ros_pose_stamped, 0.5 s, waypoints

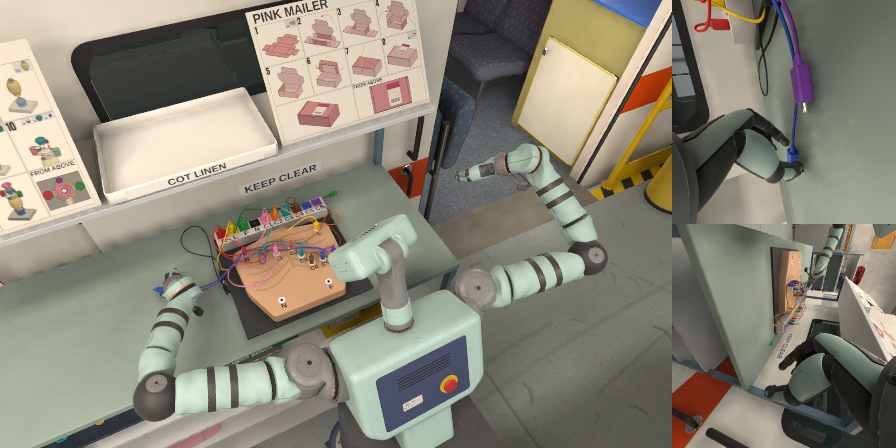R 480 -432 180, 74 -5 -67, 8 100 2, 16, tips 12 19 105, 12 59 105, 5 36 62. L 617 484 12, 33 64 -69, -88 47 1, 16, tips 13 -19 104, 13 -59 105, 5 -36 62. Base. Camera -220 322 1096, 58 -27 -76, -44 -90 -2
right_pose: {position: {x: 0.4801, y: -0.4324, z: 0.1799}, orientation: {x: 0.042, y: 0.914, z: -0.009, w: 0.403}}
right_gripper: {position: 0.0161}
right_thumb: {thumb_x: 0.0124, thumb_y: 0.0191, thumb_z: 0.1046}
right_index: {index_x: 0.0125, index_y: 0.0592, index_z: 0.1051}
right_middle: {middle_x: 0.0053, middle_y: 0.0364, middle_z: 0.0621}
left_pose: {position: {x: 0.6173, y: 0.4835, z: 0.0118}, orientation: {x: -0.474, y: 0.789, z: 0.204, w: 0.334}}
left_gripper: {position: 0.0163}
left_thumb: {thumb_x: 0.0127, thumb_y: -0.0190, thumb_z: 0.1041}
left_index: {index_x: 0.0125, index_y: -0.0592, index_z: 0.1050}
left_middle: {middle_x: 0.0053, middle_y: -0.0365, middle_z: 0.0620}
base: {forward: 0.0000, left: 0.0000, turn_left: 0.000}

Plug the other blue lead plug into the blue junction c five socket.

right_pose: {position: {x: 0.4793, y: -0.4328, z: 0.1800}, orientation: {x: 0.042, y: 0.914, z: -0.009, w: 0.404}}
right_gripper: {position: 0.0163}
right_thumb: {thumb_x: 0.0123, thumb_y: 0.0192, thumb_z: 0.1046}
right_index: {index_x: 0.0124, index_y: 0.0587, index_z: 0.1050}
right_middle: {middle_x: 0.0053, middle_y: 0.0365, middle_z: 0.0620}
left_pose: {position: {x: 0.6175, y: 0.4847, z: 0.0097}, orientation: {x: -0.474, y: 0.788, z: 0.204, w: 0.334}}
left_gripper: {position: 0.0022}
left_thumb: {thumb_x: 0.0133, thumb_y: -0.0287, thumb_z: 0.1020}
left_index: {index_x: 0.0135, index_y: -0.0494, index_z: 0.1030}
left_middle: {middle_x: 0.0053, middle_y: -0.0365, middle_z: 0.0590}
base: {forward: 0.0000, left: 0.0001, turn_left: 0.000}
